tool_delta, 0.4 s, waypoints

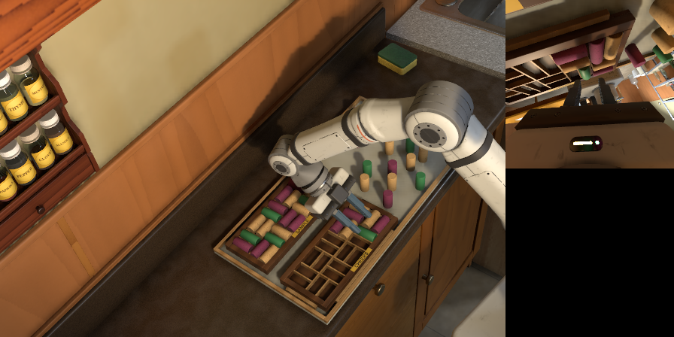R 68 1199 887, 62 72 -30, 64 -25 73, 33. Base. Camera 2174, -11 74 66, 99 14 0

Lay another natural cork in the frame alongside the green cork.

R486549488506532495500 B501500500
